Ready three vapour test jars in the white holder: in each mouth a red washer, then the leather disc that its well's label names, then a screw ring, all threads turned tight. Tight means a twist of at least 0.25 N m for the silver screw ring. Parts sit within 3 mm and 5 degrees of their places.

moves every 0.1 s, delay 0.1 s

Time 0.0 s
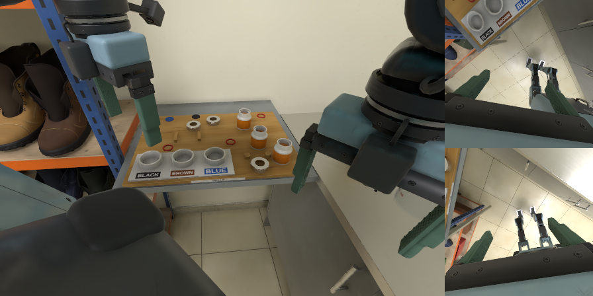C539 R534555285501600500574500433110e590511232 L464544316500600499574499432110e389498299 E543538

hold
B501501502
B502502509
B504504517
B507507526
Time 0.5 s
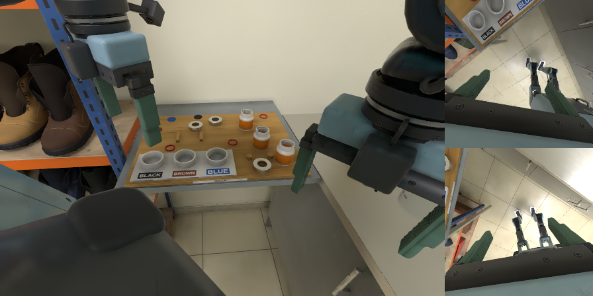C538 R534555285501600500574500433110e590511232 L464544316500600500574500432110e389498299 E543538

B510510535
B512512543
B513514550
B514516557
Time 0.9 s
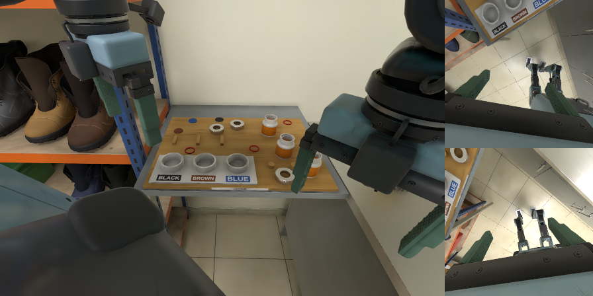C539 R534555285501600500574500433110e590511229 L464544316500600499574499432110e391498300 E543538

B516517563
B517518568
B518520573
B519522576
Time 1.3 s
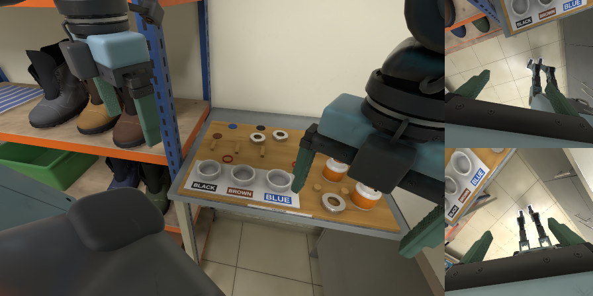C539 R534555285500600500574500433110e590511232 L464544316500600499574499432110e389498299 E543538

B520523579
B521523581
B521523582
B520523582
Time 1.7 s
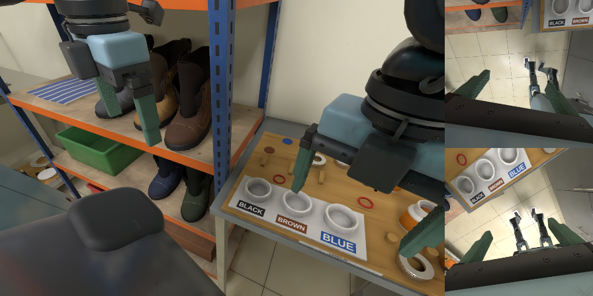C539 R534555285501600500574500433110e590511232 L464544316500600499574499432110e389498299 E543538

B520522581
B520522579
B519522577
B518520573
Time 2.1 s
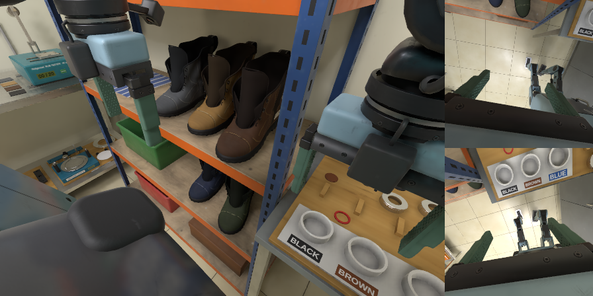C539 R534555285501600500574500433110e590511227 L464544316500600499574499432110e392498300 E543538

B517519568
B516517563
B515515556
B513514550
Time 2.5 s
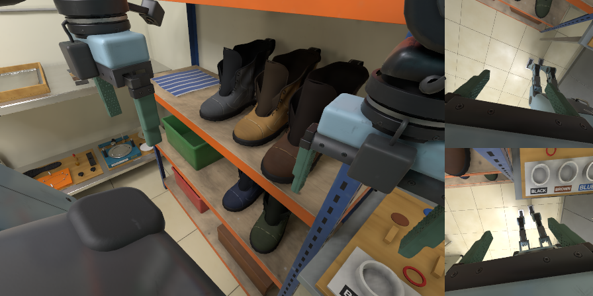C539 R534555285501600500574500433110e590511232 L464544316501600499574499432110e389498299 E543538

B511512543
B509509535
B507507526
B505505518
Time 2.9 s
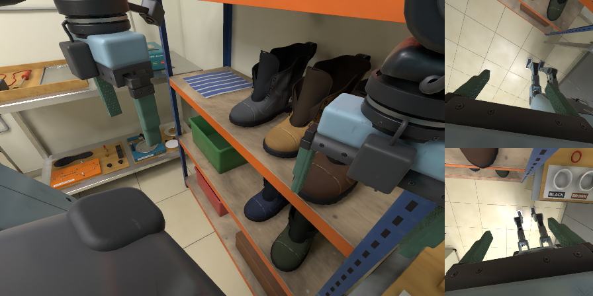C539 R534555285501600500574500433110e590511232 L464544316500600499574499432110e389498299 E543538

B502502509
hold
hold
hold
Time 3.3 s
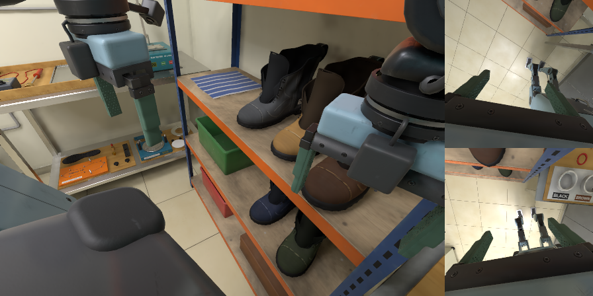C538 R534554285501600500574500433110e590511232 L464544316500600500574499432110e389498299 E543538

hold
hold
hold
hold
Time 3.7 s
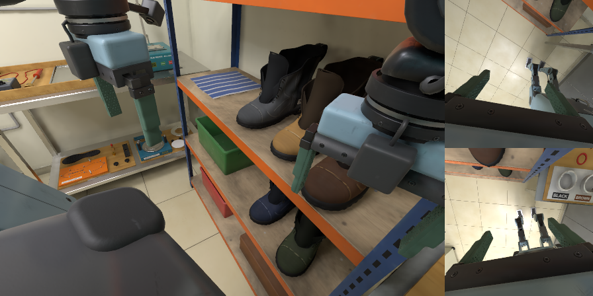C539 R534555285501600500574500433110e590511232 L464544316500600499574499432110e389498299 E543538

E498500
E485500
E462501
E432501
E403501
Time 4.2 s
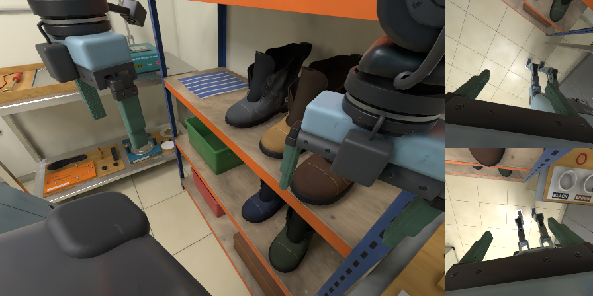C539 R527554289501600500582500443110e589511244 L453544311500600499582499442110e381498284 E535538

E376501
E355502
E341502
E334502
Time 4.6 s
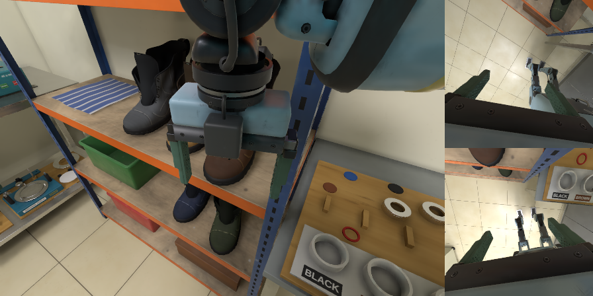C539 R482554293500600501600500507110e559511296 L411544264501600500600499506110e372498198 E497539

E335502
E344502
E360502
E382502
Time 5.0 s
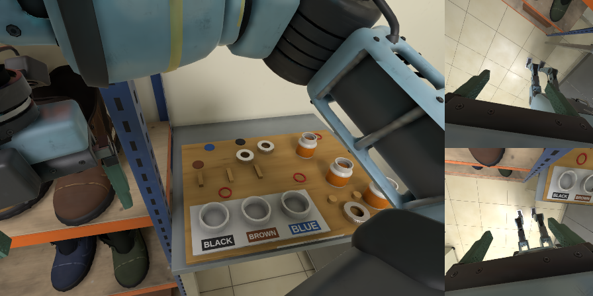C540 R446554269500600501574500567110e504511319 L408544202501600500575499566110e417498126 E459539

E410501
E442501
hold
hold
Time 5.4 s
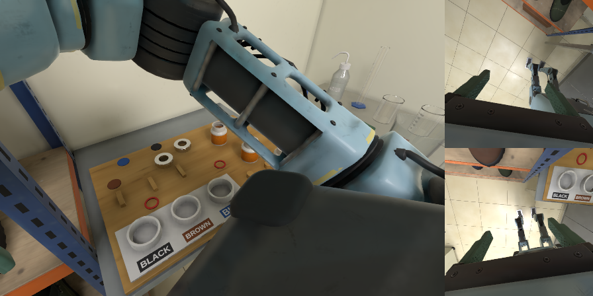C540 R437554254500600501556500583110e481511317 L417544180500600500556499583110e445498109 E444540

hold
hold
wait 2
R501500501500500500460
R507502508500501500460
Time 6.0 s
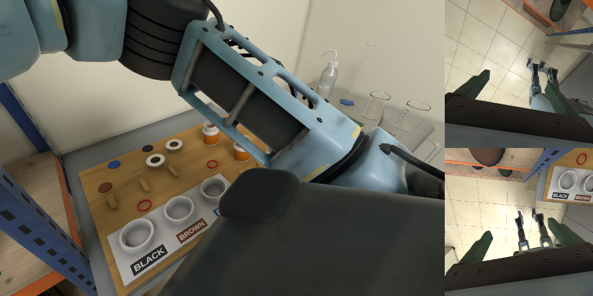C540 R438554254500600501555500584098e480511317 L418544179501600500555499584110e447498108 E444540

R515505517500502500461
R525508527500504500500
R532510534500506500500
R535511538500508500500e535506537
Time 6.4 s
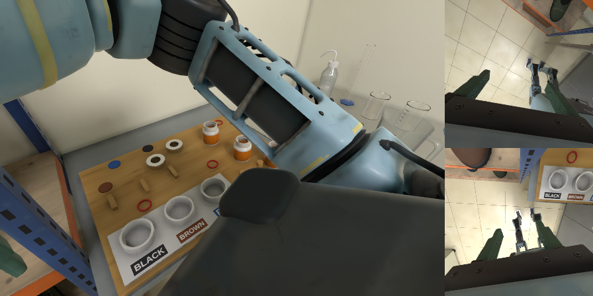C540 R447557264499600501559500581066e489513329 L418544179501600501555499584110e447498108 E444540

R537512539500508499500e540507537
R537512539500508499500e542508533
R537512539500509499500
R536511539500509500500
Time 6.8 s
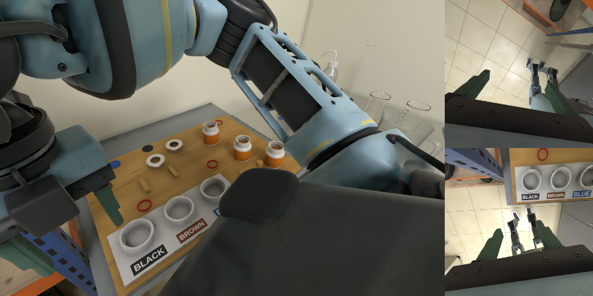C540 R463562281500600500569500572066e507517344 L418544179501600501555499584110e447498108 E444540

R536511539500508500500
R537512539500508499500e556516523
R537512539500509499500
R537512539500509499500
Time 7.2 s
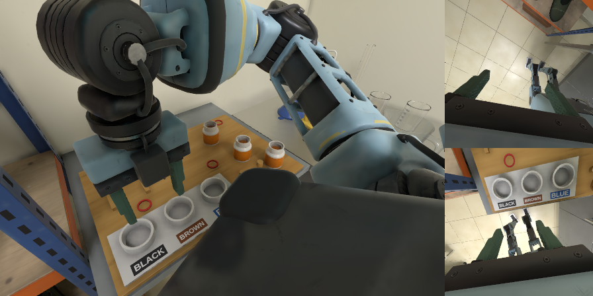C540 R478567299499600500578501563066e531524354 L418544179501600501555499584110e447498108 E444540

R536512539500509499500
R536512539501508500500
R537511539501508500500
R537511539500509499500
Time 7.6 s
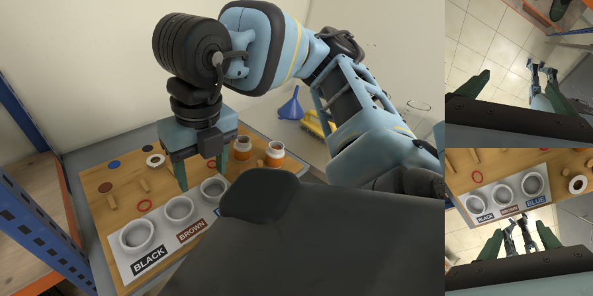C540 R496573318499600500586501551066e558535356 L418544179501600501555499584110e447498108 E444540

R537512540500509499500
R537513540500509500500
R536512539501508500500
R536511539501508499500
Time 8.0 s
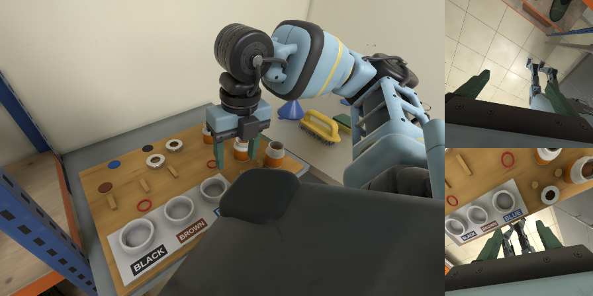C540 R511578335499600500592501540066e582545348 L418544179501600501555499584110e447498108 E444540

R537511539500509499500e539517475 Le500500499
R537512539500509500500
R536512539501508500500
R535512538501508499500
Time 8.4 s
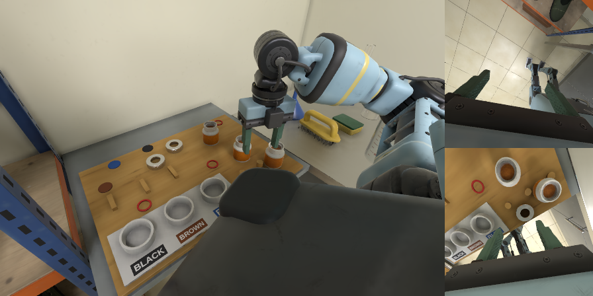C540 R527584352500600500596500527066e598551337 L418544179501600500555499584110e446498108 E444540

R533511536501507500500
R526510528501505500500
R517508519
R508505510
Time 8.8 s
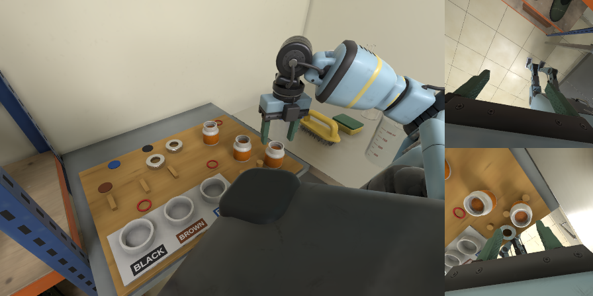C540 R536587362500600500598500522066e604553331 L418544179500600500555499584110e446498108 E444540

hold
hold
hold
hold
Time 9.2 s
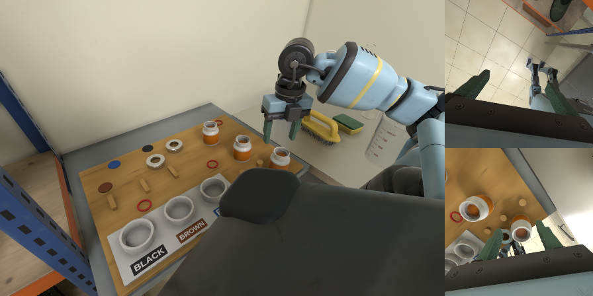C540 R537588363500600500598500522066e604553331 L418544179500600500555499584110e446498108 E444540

R501498493e502495497
R503496486e507490492
R504498484
R503502485
